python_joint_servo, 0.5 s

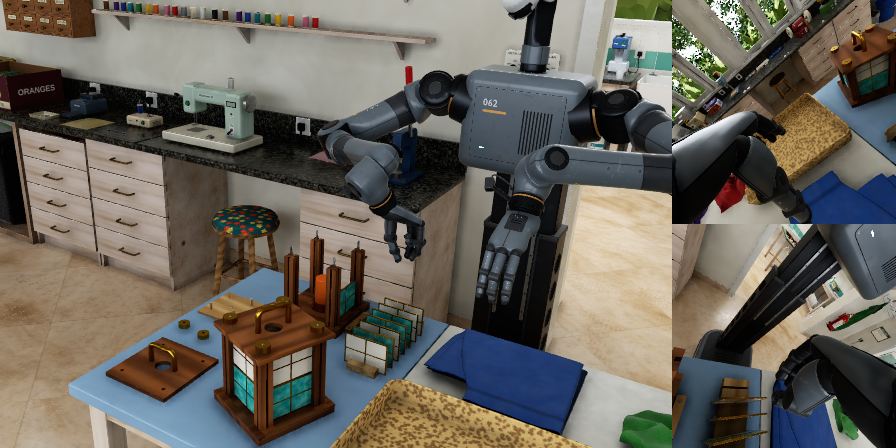R joints 26 58 -35 123 102 -93 -95, 381 -148 205, 8 15 -99, -87 50 1, 14, tips 17 32 124, 25 63 125, 6 62 125, -13 40 67. L joints 55 65 -53 114 -130 74 -119, 539 123 282, 0 0 -100, -100 0 0, 96, tips 17 13 122, 29 -106 123, 6 -107 125, -18 -107 121. Torso joints 785. Base. Camera 1637 426 824, -79 -48 -37, -53 85 3
right.servo_j([0.453, 1.015, -0.607, 2.139, 1.779, -1.627, -1.664])
right.gripper.move(0.014)
right.move_thumb(0.017, 0.032, 0.124)
right.move_index(0.025, 0.063, 0.125)
right.move_middle(0.006, 0.062, 0.125)
right.move_ring(-0.013, 0.040, 0.067)
left.servo_j([0.962, 1.132, -0.920, 1.986, -2.263, 1.290, -2.072])
left.gripper.move(0.096)
left.move_thumb(0.017, 0.013, 0.122)
left.move_index(0.029, -0.106, 0.123)
left.move_middle(0.006, -0.107, 0.125)
left.move_ring(-0.018, -0.107, 0.121)
torso.move(0.785)
base.move(0.000, 0.000, 0.000)

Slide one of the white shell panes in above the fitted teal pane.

right.servo_j([0.565, 0.821, -0.911, 1.917, 1.554, -1.780, -2.150])
right.move_middle(0.006, 0.062, 0.124)
left.servo_j([0.961, 1.133, -0.919, 1.987, -2.262, 1.289, -2.072])
